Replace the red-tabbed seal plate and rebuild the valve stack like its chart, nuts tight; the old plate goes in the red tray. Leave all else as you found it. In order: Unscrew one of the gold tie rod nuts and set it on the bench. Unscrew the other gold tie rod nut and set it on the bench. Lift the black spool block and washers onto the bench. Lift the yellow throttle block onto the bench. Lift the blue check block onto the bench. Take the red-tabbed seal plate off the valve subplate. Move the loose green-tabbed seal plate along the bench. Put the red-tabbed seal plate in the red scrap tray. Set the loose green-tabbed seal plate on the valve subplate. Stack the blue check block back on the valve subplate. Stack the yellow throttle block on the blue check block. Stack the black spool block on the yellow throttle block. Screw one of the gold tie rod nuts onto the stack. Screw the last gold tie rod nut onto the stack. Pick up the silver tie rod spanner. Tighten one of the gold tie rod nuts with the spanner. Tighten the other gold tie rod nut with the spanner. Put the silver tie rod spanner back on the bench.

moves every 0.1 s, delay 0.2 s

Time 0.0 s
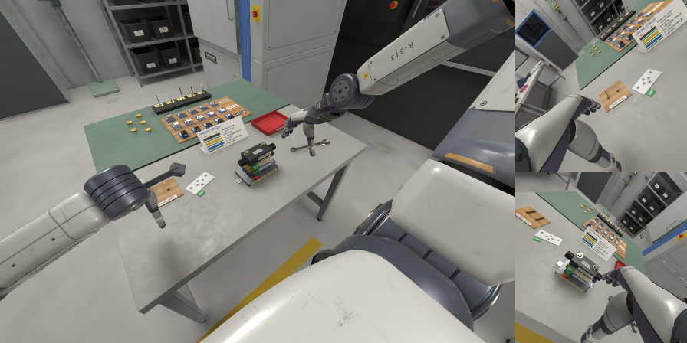C547 R536595374500600500437500578096t515488623i521606624m504606625r487607622l472604602e585487310 L434613325500600500563500422096t515512623i521394624m504394625r487393622l472396602e391579247 E462547

hold
L500493500
L500482500
L500475500
L501473500
L501478500
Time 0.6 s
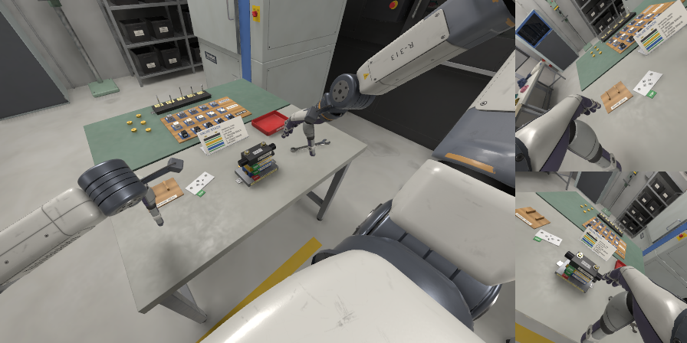C547 R536595374500600500437500578096t515488623i521606624m504606625r487607622l472604602e585487310 L434609324500600500563500422096t515512623i521394624m504394625r487393622l472396602e391578247 E462547

L500483500
L499490500
hold
L500499500
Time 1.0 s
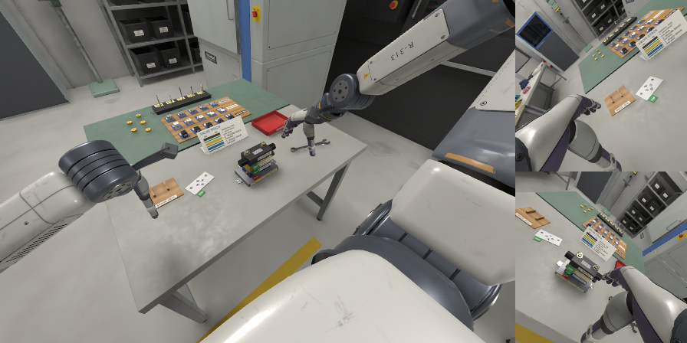C547 R536595374500600500437500578096t515488623i521606624m504606625r487607622l472604602e585487310 L434600324500600500563500422096t515512623i521394624m504394625r487393622l472396602e390573249 E462547

hold
hold
B500497501
B500489502
B500477504
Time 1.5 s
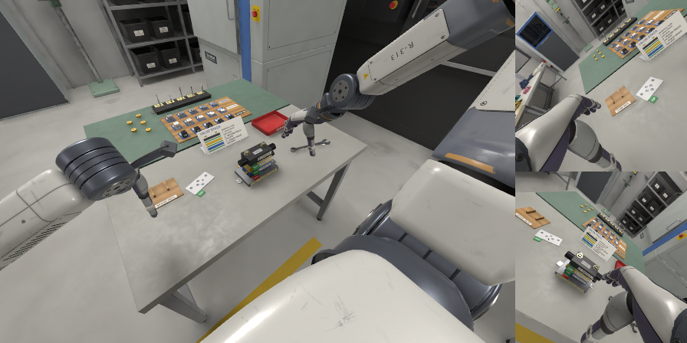C547 R536595374500600500437500578096t515488623i521606624m504606625r487607622l472604602e585487311 L434599324500600500563500422096t515512623i521394624m504394625r487393622l472396602e391573250 E462547

B500465506
B500454508
B499446510
B499440511
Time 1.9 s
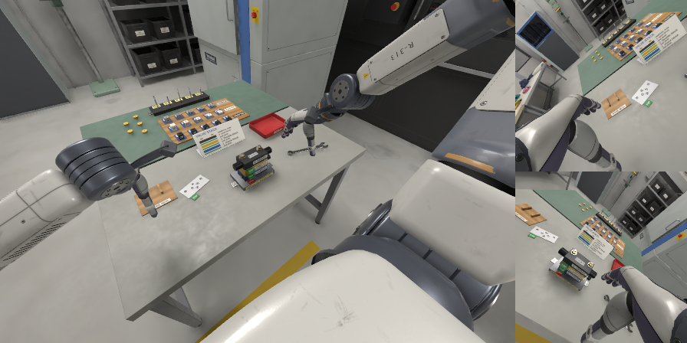C546 R536594374500600500438500578096t515488623i521606624m504606625r487607622l472604602e584487309 L434599325500600500563500422096t515512623i521394624m504394625r487393622l472396602e389573249 E462547

B499436512
B498434512
B497433512
B496434512
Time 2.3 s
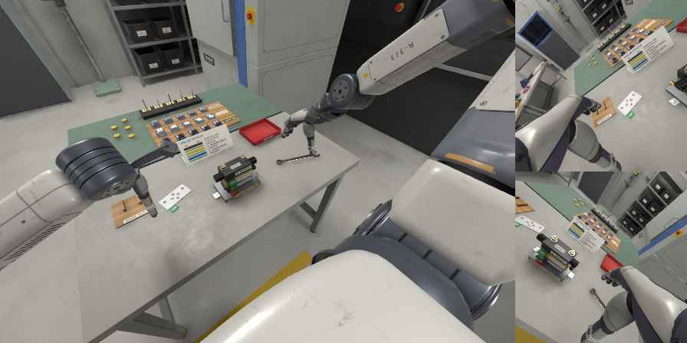C547 R536595374500600500437500578096t515488623i521606624m504606625r487607622l472604602e585487310 L434599324500600500563500422096t515512623i521394624m504394625r487393622l472396602e391573250 E462547

B496439511
B497445510
B497453509
B496463507
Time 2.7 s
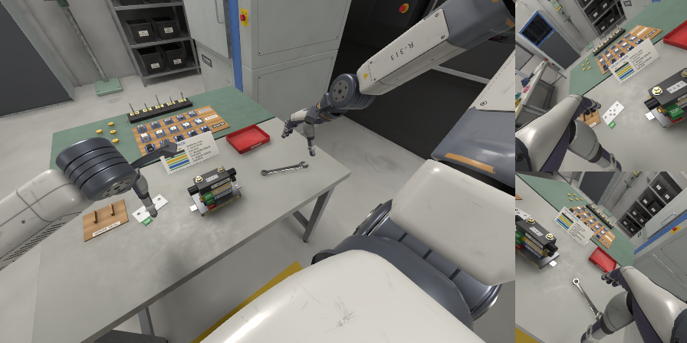C547 R536595374500600500437500578096t515488623i521606624m504606625r487607622l472604602e584487310 L434599324500600500563500422096t515512623i521394624m504394625r487393622l472396602e390573249 E462547

B497473505
B499484503
hold
hold
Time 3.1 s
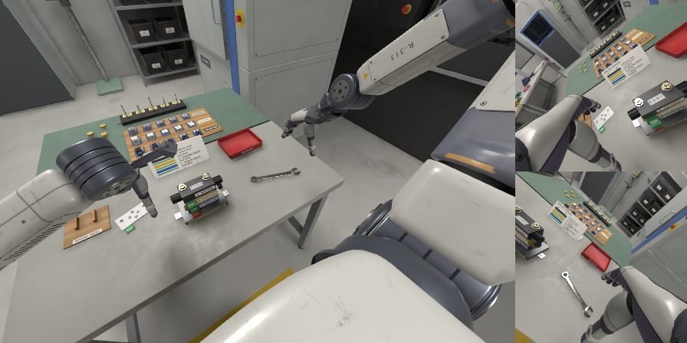C547 R536595374500600500437500578096t515488623i521606624m504606625r487607622l472604602e584487310 L434599324500600500563500422096t515512623i521394624m504394625r487393622l472396602e390573249 E462547

hold
hold
hold
hold
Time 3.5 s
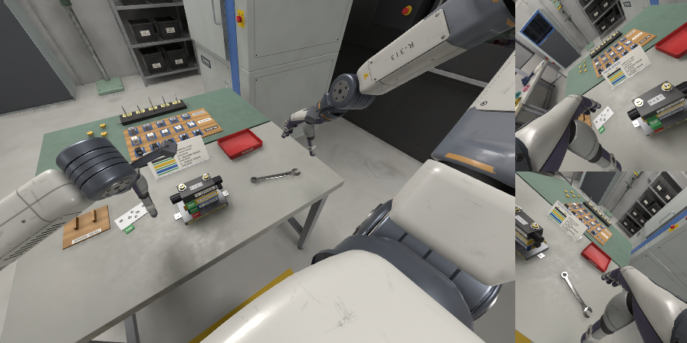C547 R536595374500600500437500578096t515488623i521606624m504606625r487607622l472604602e585487311 L434599325500600500563500422096t515512623i521394624m504394625r487393622l472396602e391573250 E462547

hold
hold
E501500
E514499
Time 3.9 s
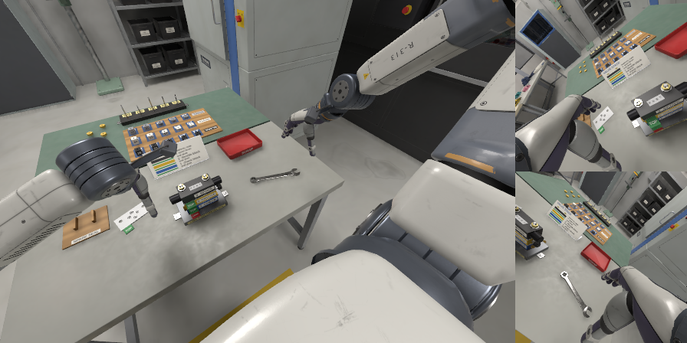C547 R536595374500600500437500578096t515488623i521606624m504606625r487607622l472604602e585487310 L434599324500600500563500422096t515512623i521394624m504394625r487393622l472396602e391573250 E462547

E541496
E575492
E602489
E612488
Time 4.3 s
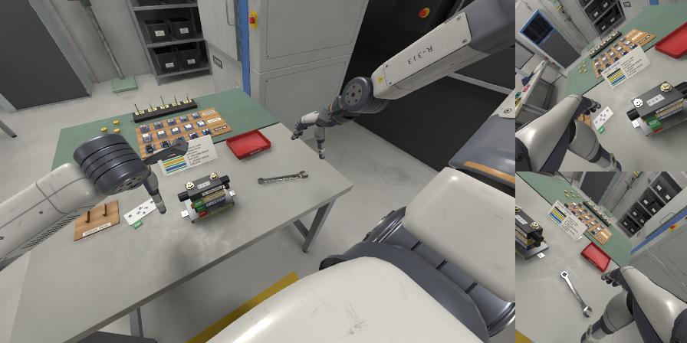C546 R555595368500600500448500586096t515488623i521606624m504606625r487607622l472604602e594487299 L447600333500600500552500414096t515512623i521394624m504394625r487393622l472396602e394573265 E469546

E602489
E572492
hold
hold
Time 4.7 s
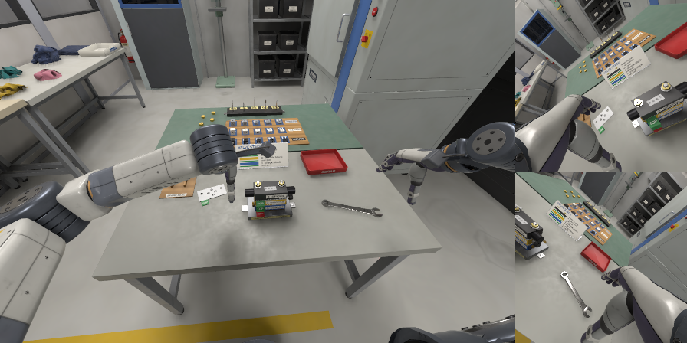C543 R607596335500600500489500599096t515488623i521606624m504606625r487607622l472604602e614488255 L494600348500600500511500401096t515512623i521394624m504394625r487393622l472396602e417574308 E494543

hold
hold
hold
hold
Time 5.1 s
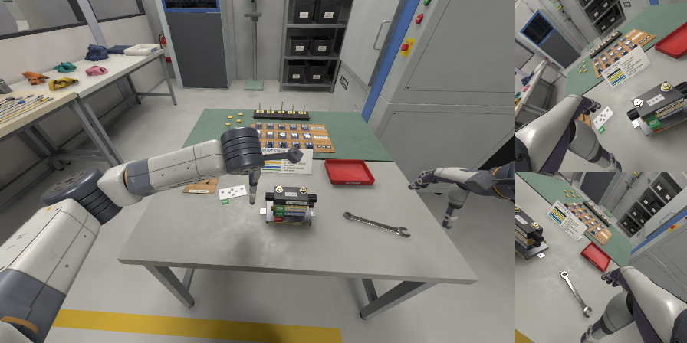C543 R613596329500600500495500600096t515488623i521606624m504606625r487607622l472604602e615488249 L501600348500600500505500400096t515512623i521394624m504394625r487393622l472396602e422574313 E498543

hold
Rm500498500
Ri498500500m500481499r500489501l500498501
Ri496500500m500456485r500458494l502476507
Ri495500500m502444462r502436467l506446496
Rm502458456r503448447l507438468
Ri498500500m502481468r502475456l504461454
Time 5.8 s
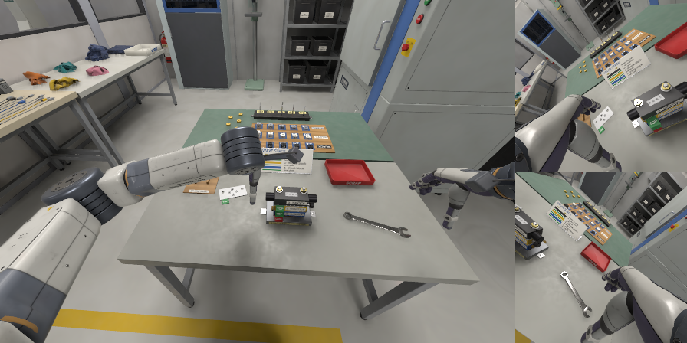C543 R613596329500600500495500600081t515488623i517606624m504562610r488564614l474578609e615488249 L501600348500600500505500400096t515512623i521394624m504394625r487393622l472396602e422574313 E498543

Rl502488462
Rm500499493
Rm500500495r500501495l501501494 Lt500499500i500501500m500501500r500501500l500501500
L494500506t500489501i500512501m500512500r500512500l500509505
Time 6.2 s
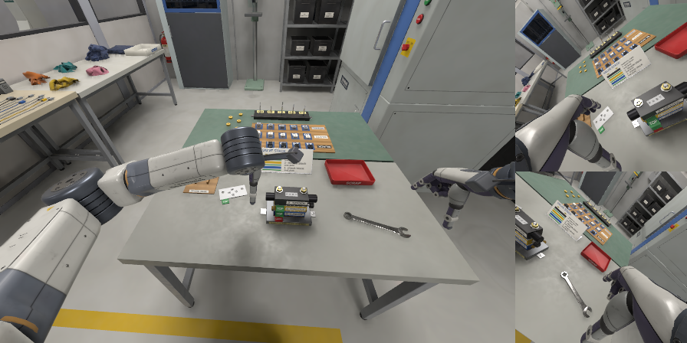C543 R613596329500600500495500600072t515488623i516605624m506543578r490539571l479539562e615488249 L501600348500600500505500400096t515512623i521394624m504394625r487393622l472396602e422574313 E498543

Rl500500499 L486501515i500513501
L477502524t500487501i500512501m500512500r500512500
L470503530t500494500i500505500m500505500r500505500l501504502
L468504531500504500500t500498500i500499500m499500500r500505500l501504501
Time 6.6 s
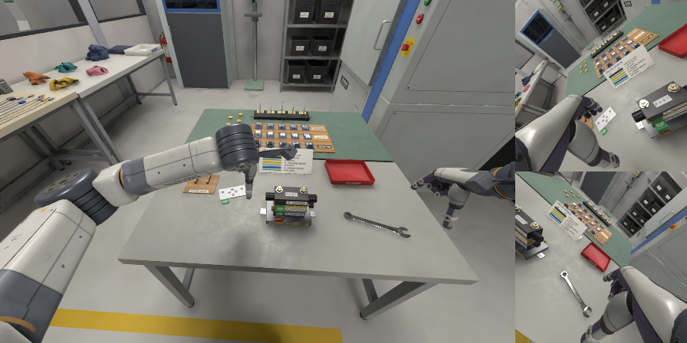C543 R613596329500600500495500600072t515488623i516605624m506544574r490540567l479539560e615488249 L495601354500600500505500400079t515501624i521407625m504406625r488405622l472404607e417574311 E498543

L469504531500509500500t500490500i500505500m500503500
L474503526500517500500t500498500i500499500m500501500r500502500
L480503520500525500500t500490500i500505500m500503500
L486504514501532500500t500503500i500499500l500502501e478497487
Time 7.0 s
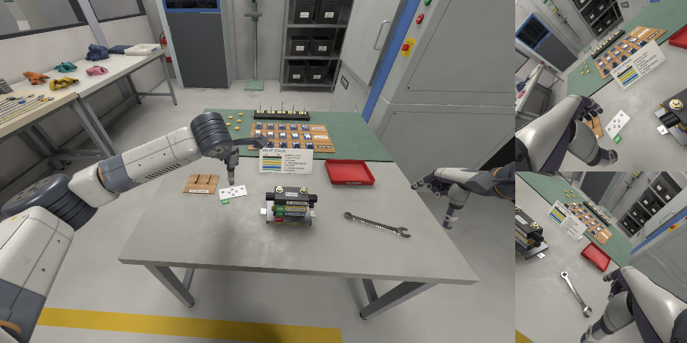C543 R613596329500600500495500600072t515488623i516605624m506544574r490540567l479539560e615488249 L482602366500600499492499400067t515493624i521411626m504409625r488410622l473408608e407573306 E498543

L490504510501538499500
L492503508500541499500
L493504508500541500500l500499500
L493503508501538500500
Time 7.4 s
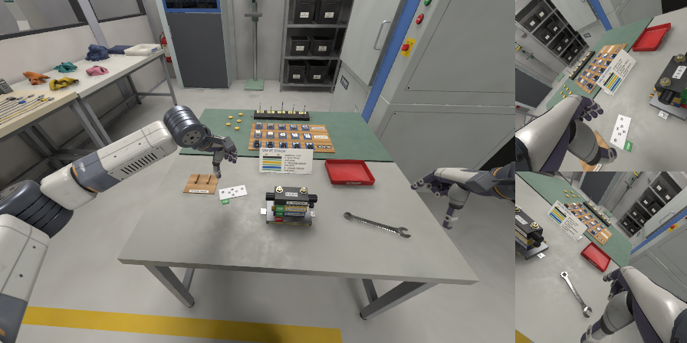C543 R613596329500600500495500600072t515488623i516605624m506544574r490540567l479539560e615488249 L478604371500600500449500414069t515494625i521411626m504410625r488410622l473410609e401573303 E498543

L494503506501534500500
L496502504500526500500l500499500
L498502503500518500500
L499501502500510500500
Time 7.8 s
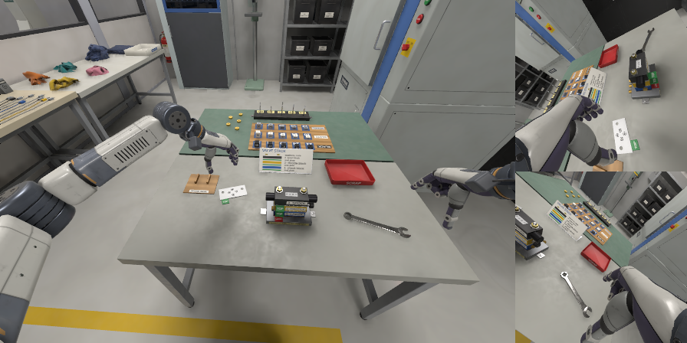C543 R613596329500600500495500600072t515488623i516605624m506544574r490540567l479539560e615488249 L475605374500600500411500454070t515495624i521410626m504410625r488410622l473409608e402574303 E498543

L499500500
L500500499500501500500
hold
L500500500
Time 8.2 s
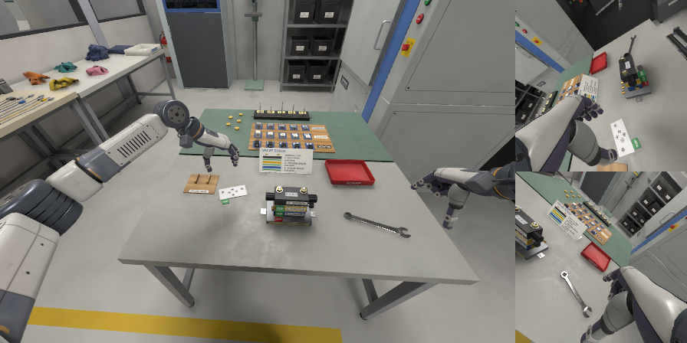C543 R613596329500600500495500600072t515488623i516605624m506544574r490540567l479539560e615488249 L475605374500600500408500462070t515496625i521410626m504410625r488410622l473409609e404574304 E498543

hold
R501499500501501501500
R501498501502502502500
R502497502503503503500
R503496502504504504500
R504495503505505505500
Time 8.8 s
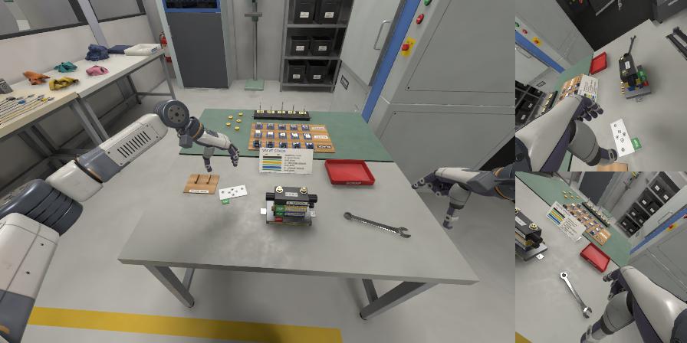C543 R613595329498600502497498600072t515488623i516605624m506544574r490540567l479539560e616489247 L475605374500600500407500462070t515496625i521410626m504410625r488410622l473409609e404574304 E498543

R504494503507507506500
R505494504508508507500
R506494504508509508500
R507494504508510509500
